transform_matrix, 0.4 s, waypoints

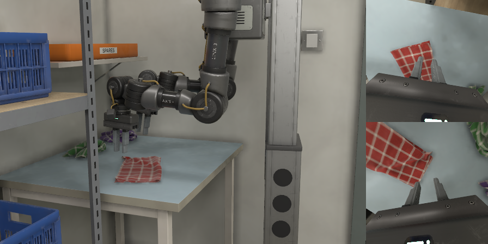R 434 -115 896, 13 4 -99, 84 -54 9, 34. L 417 176 892, 5 0 -100, 96 -26 5, 22. Base. Camera -78 1489 1236, 21 -96 -18, -98 -21 -1
right matrix: 0.529 0.838 0.135 0.434 0.841 -0.539 0.043 -0.115 0.109 0.091 -0.990 0.896; gripper: 0.034
left matrix: 0.260 0.964 0.053 0.417 0.966 -0.260 -0.005 0.176 0.009 0.053 -0.999 0.892; gripper: 0.022
base: 0.000 0.000 0.000

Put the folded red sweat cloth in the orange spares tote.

right matrix: 0.418 0.899 0.131 0.430 0.903 -0.427 0.048 -0.109 0.100 0.098 -0.990 0.894; gripper: 0.069
left matrix: 0.316 0.947 0.053 0.419 0.949 -0.316 -0.008 0.169 0.009 0.052 -0.999 0.891; gripper: 0.062
